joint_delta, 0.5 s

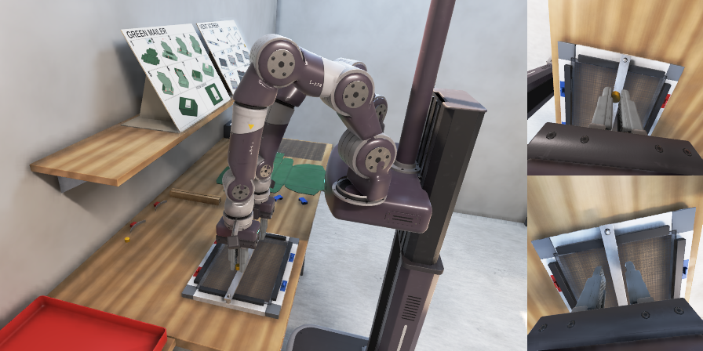R joints -49 45 28 84 0 23 -41, 333 123 53, 0 0 -100, -100 0 0, 33. L joints 27 27 30 115 0 8 -116, 323 324 97, -1 -1 -100, 100 2 -1, 14. Torso joints 825. Base. Camera 109 981 681, 21 -87 -44, -97 -26 4

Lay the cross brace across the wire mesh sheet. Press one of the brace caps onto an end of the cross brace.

R500480495511500515500500 L500500500500500500501486 B500500500
